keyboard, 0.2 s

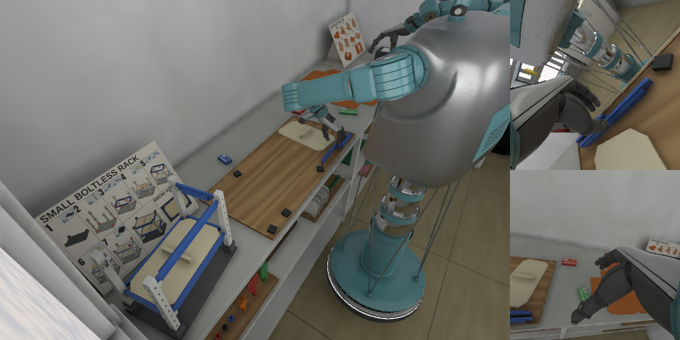R 525 481 1301, -36 92 -17, -47 -2 88, 96, tips 15 -12 123, 21 106 124, 4 106 125. L 300 761 1062, 15 97 19, -83 2 56, 29, tips 15 -25 124, 21 -69 125, 4 -68 125. Base. Camera 835, -4 65 76, 100 6 0

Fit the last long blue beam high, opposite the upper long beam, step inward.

L> d1 f2 e1
